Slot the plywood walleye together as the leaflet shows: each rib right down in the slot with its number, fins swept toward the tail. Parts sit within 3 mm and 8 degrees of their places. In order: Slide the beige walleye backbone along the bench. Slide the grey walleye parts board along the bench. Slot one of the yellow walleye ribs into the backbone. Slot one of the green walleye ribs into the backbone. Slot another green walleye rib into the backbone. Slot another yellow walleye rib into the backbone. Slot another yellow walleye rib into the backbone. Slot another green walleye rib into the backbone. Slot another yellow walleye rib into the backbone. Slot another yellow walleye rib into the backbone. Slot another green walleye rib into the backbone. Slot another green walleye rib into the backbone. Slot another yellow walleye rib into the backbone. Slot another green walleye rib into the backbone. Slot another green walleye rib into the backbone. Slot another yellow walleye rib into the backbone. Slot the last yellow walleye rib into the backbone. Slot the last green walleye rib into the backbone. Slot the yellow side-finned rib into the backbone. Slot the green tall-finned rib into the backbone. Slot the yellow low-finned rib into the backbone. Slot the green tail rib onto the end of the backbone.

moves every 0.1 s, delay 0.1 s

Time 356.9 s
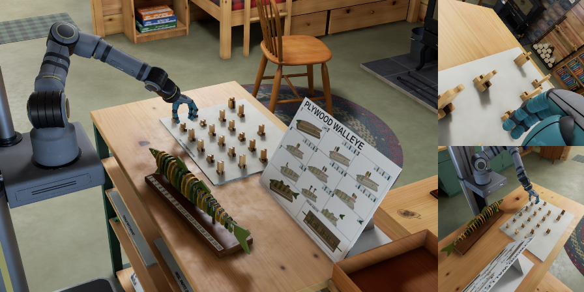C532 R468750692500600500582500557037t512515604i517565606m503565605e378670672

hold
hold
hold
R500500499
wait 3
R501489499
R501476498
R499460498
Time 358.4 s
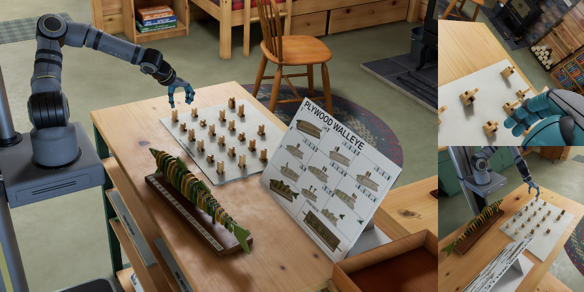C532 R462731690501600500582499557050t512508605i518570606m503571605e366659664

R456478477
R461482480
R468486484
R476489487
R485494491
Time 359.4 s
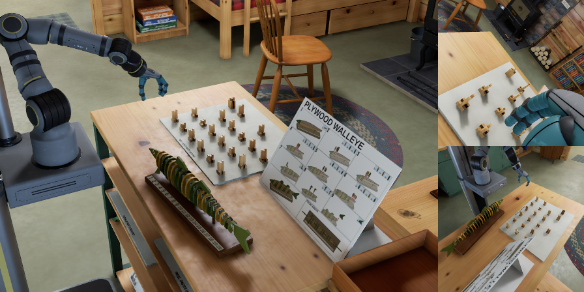C532 R443722680500600500582500557052t512506604i518571606m503572605e348657654

hold
hold
hold
hold
hold
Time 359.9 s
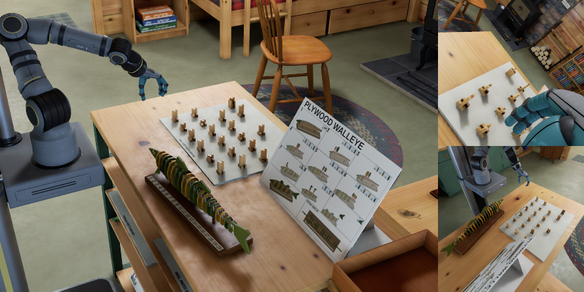C532 R443722680500600500582500557052t512506604i518571606m503572605e348657654

done
